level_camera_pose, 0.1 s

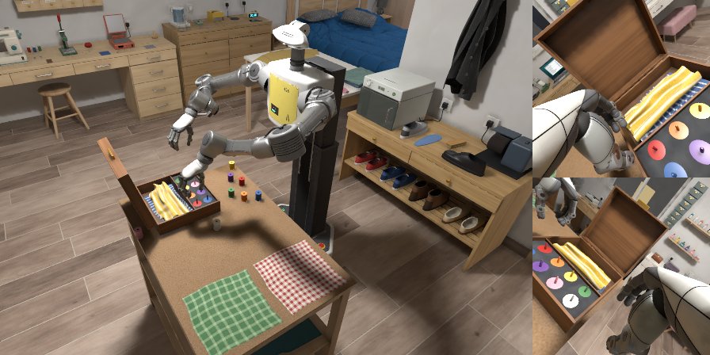R -382 887 1457, -9 99 -10, -65 -14 -74, 59, tips 12 13 134, 25 88 135, 6 88 135, -11 89 131. L -277 904 1139, 6 100 4, 89 -7 44, 40, tips 14 -23 134, 25 -79 135, 7 -79 135, -12 -80 132. Base. Camera 1054, 1 59 81, 100 -2 0
R404722614491599490435486426059t500500500i500500500m500500500r500500500 L431726535506600504589493544040t500500500i500500500m500500500r500500500 B500500500

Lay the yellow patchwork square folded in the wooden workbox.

R404722614491599490435486426060t500499500i500501500 L423727538510599505588489546040
